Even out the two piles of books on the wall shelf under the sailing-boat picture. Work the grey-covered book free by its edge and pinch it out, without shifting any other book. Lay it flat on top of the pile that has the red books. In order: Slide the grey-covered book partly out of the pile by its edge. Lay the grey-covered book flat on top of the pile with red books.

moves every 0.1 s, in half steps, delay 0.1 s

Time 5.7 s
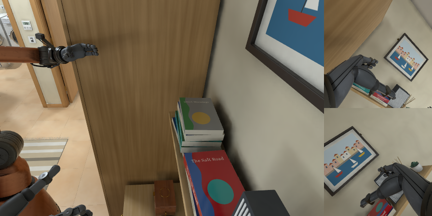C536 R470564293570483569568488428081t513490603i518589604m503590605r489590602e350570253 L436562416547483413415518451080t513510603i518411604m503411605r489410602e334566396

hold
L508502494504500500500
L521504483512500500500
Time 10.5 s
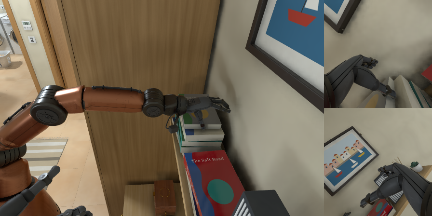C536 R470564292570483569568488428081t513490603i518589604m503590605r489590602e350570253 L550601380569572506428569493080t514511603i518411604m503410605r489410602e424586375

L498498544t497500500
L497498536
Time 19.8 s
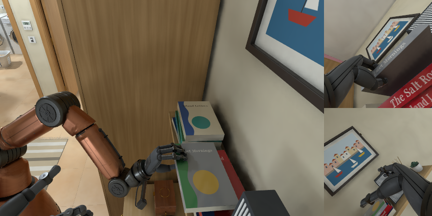C536 R470564293570483569568488428081t513490603i518589604m503590605r489590602e350570253 L521611343600495505505600500016t514480604i519452605m504451605r489450603e427590375

L502526504500498500500i498514493
L502522502
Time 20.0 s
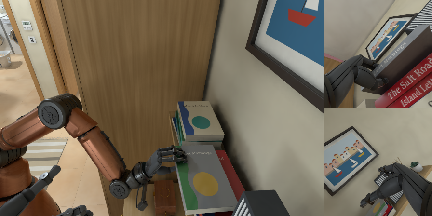C536 R471564293570483569568488428081t513490603i518589604m503590605r489590602e350570253 L522615344600495506505600501016t514480604i519452605m504451605r489450603e429593374

L500520500
L498514500t502485496i498507497m500504498r500503499
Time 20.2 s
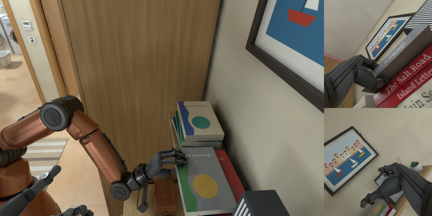C536 R471564293570483569568488428081t513490603i518589604m503590605r489590602e350570253 L522617344600495506505600501016t514480604i519452605m504451605r489450603e429593374

Lt499500500i500500501m500499500r500499500
Lt500502500i500498500m500498500r500497500
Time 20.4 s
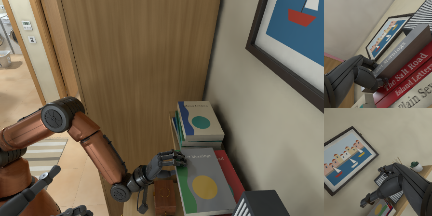C536 R470564293570483569568488428081t513490603i518589604m503590605r489590602e350570253 L522618344600495506505600501017t514480604i519451605m504450605r489450603e430594374

Lt500504500i501496500m500496500r500496500
L500502500t500509500i501487500m500491500r500488500
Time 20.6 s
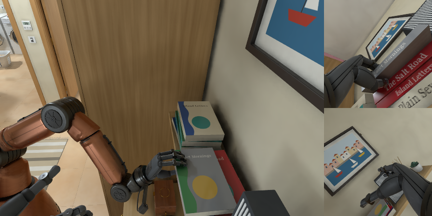C536 R470564293570483569568488428081t513490603i518589604m503590605r489590602e350570253 L521618344600495506505600501021t514482604i519449605m504448605r489448603e430595374

Lt499509500i500484500m500486500r500490500
Lt499503500i499488500r500491500
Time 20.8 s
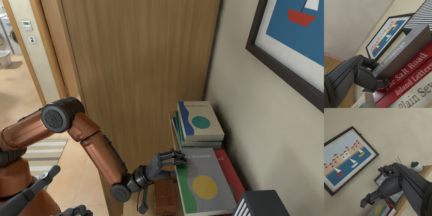C536 R470564293570483569568488428081t513490603i518589604m503590605r489590602e350570253 L522618344600495506505600500030t513486604i520443605m504444605r489443603e430595374

Li498495500r500494499
Lt500497500
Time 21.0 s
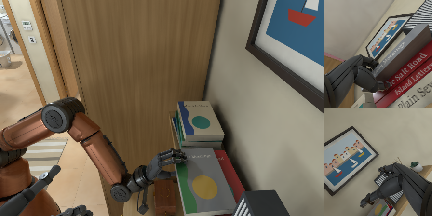C536 R470564293570483569568488428081t513490603i518589604m503590605r489590602e350570253 L522618344600495506505600500041t513489604i519435605m504436605r489438603e430595374

hold
Lr500499500
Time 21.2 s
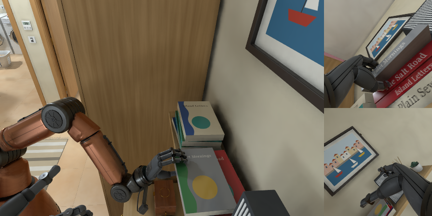C536 R470564293570483569568488428081t513490603i518589604m503590605r489590602e350570253 L522618344600495506505600500040t513487604i518435605m504435605r489435602e430595374

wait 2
L480500499
L460500496m499500500
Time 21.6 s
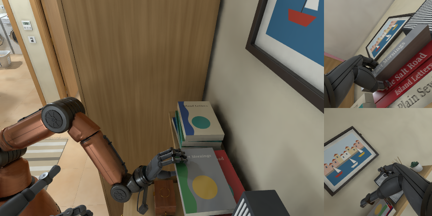C536 R470564293570483569568488428081t513490603i518589604m503590605r489590602e350570253 L522618344600495506505600500039t513487604i518435605m504435605r489434602e430595374

L450498490
L449496484500498502500
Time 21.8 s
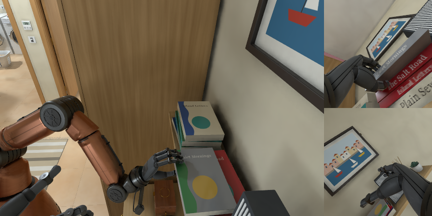C536 R471564293570483569568488428081t513490603i518589604m503590605r489590602e350570253 L517618343600495506505600500039t513487604i518435605m504435605r489434602e429593374

L469484469498496508500
L494474454499492514500
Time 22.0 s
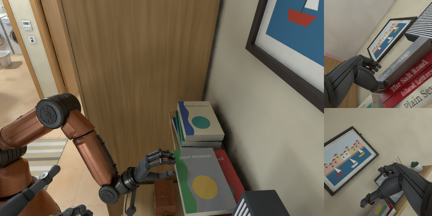C536 R470564293570483569568488428081t513490603i518589604m503590605r489590602e350570253 L511618341600496507504600500039t513487604i518435605m503435605r489434602e426589373

L508470452499492514500
L514474459499492514500
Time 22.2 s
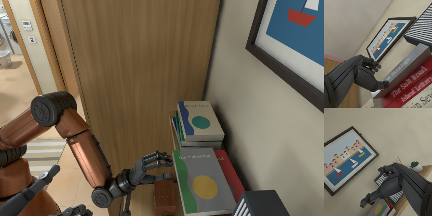C536 R470564293570483569568488428081t513490603i518589604m503590605r489590602e350570253 L511616337600500509500600500039t513487604i518435605m503435605r489434602e425588372

L521484479
L528494497
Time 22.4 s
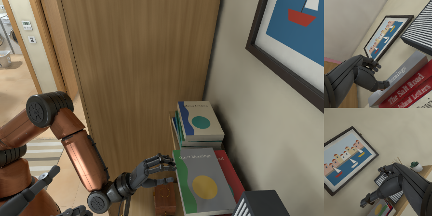C536 R470564292570483569568488428081t513490603i518589604m503590605r489590602e350570253 L512613333599506512494600499039t513487604i518435605m503435605r489434602e424587370

L532500507
L532498507
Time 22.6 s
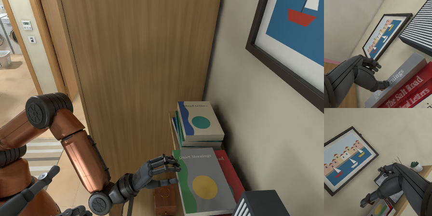C536 R470564293570483569568488428081t513490603i518589604m503590605r489590602e350570253 L516612332599507513493600499039t513486604i518435605m503435605r489434602e425588369

L532498505
L530500505
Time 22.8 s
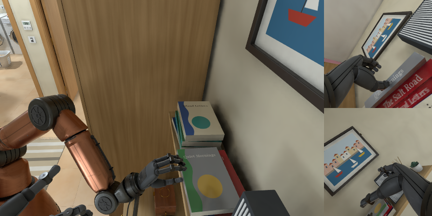C536 R470564293570483569568488428081t513490603i518589604m503590605r489590602e350570253 L519612333599507513493600499039t513487604i518435605m503435605r489434602e426589369

L530500505t499500500
L526500505
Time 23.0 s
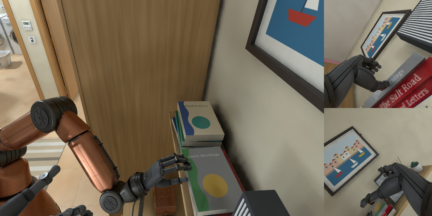C536 R470564292570483569568488428081t513490603i518589604m503590605r489590602e350570253 L523612333599507513493600499039t513487604i518435605m503435605r489434602e428592368

L516500503
hold
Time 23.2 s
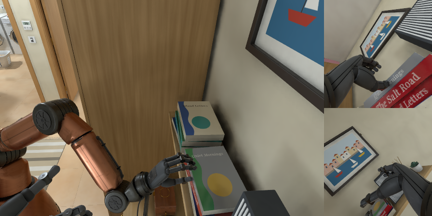C536 R470564293570483569568488428081t513490603i518589604m503590605r489590602e350570253 L525612333599507513493600499039t513486604i518435605m503435605r489434602e428592368

Lt500500501
hold
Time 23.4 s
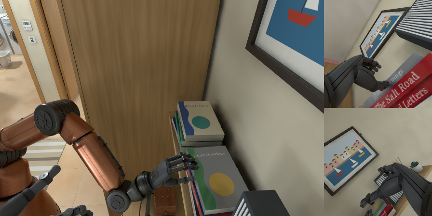C536 R470564293570483569568488428081t513490603i518589604m503590605r489590602e350570253 L526612333599507513493600499039t512486604i518435605m503435605r489434602e428593368

L496498500500500502500t500504500i500496500m500496500r500496500
L482490497498500508500t500505500
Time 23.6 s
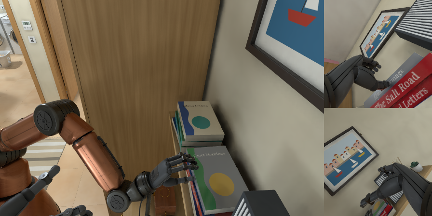C536 R470564293570483569568488428081t513490603i518589604m503590605r489590602e350570253 L526612333599507513493600499040t512487605i518434605m503434605r489434602e428592368

L462478493499500514500t500506500i500495500m500495500r500495500
L436466488497500520500t500510500i500490500m500490500r500490500
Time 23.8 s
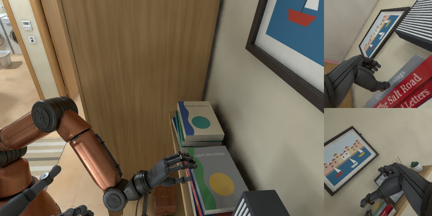C536 R471564293570483569568488428081t513490603i518589604m503590605r489590602e350570253 L522610333598513513488599499047t512491605i518431605m503431605r489431602e425588370

R496498500 L417458487495500528500t501505500i500495500m500495500r500495500
L413456485495500530500t501514499i500486500m500485500r500486500
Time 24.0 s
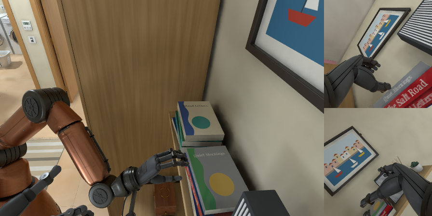C536 R471564293570483569568488428081t513490603i518589604m503590605r489590602e350570253 L516607332597520513480598497055t512495605i518427606m503427605r489426602e421584371

L419460487497500528500t500507500i500494500m500494500r500494500
L440470490499500524500t500513499i500488499m501487500r500489500
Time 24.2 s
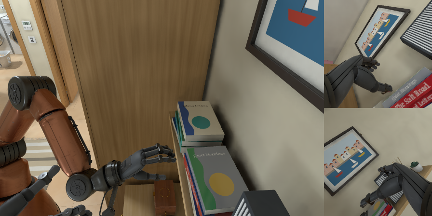C536 R470564293570483569568488428081t513490603i518589604m503590605r489590602e350570253 L506603330594531512469595496067t513500605i518420606m503420606r489420602e413576374

L460478492499500516500r500493500
L480490497498500508500i500494499
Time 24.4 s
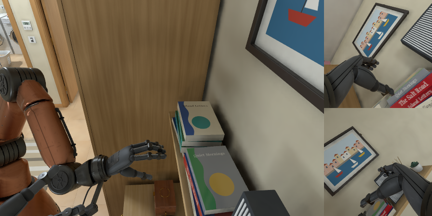C536 R470564293570483569568488428081t513490603i518589604m503590605r489590602e350570253 L500600329592539512462592495079t512507604i518415605m503415606r489416602e406571377

L494496498r500496500
Lt500501500
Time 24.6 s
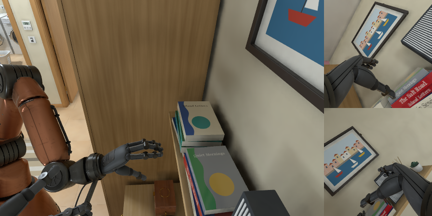C536 R470564293570483569568488428081t513490603i518589604m503590605r489590602e350570253 L498600329591541512460591495080t513510603i518412605m504411605r489412602e403569377

Li500499500
hold
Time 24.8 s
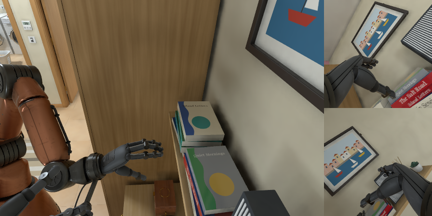C536 R470564293570483569568488428081t513490603i518589604m503590605r489590602e350570253 L498600329591541512460591495080t513510603i518411604m504411605r489410602e403569378

hold
hold
